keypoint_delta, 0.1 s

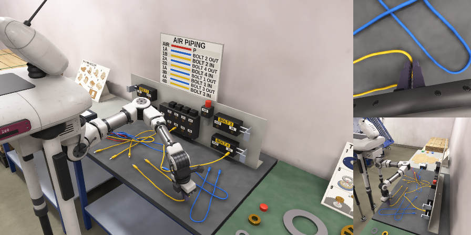R 70 827 843, 15 98 13, 61 1 -80, 5. Base. Camera 1705, 2 46 89, 100 -4 0

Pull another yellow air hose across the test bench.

R503511497490500513512499485 B500500500
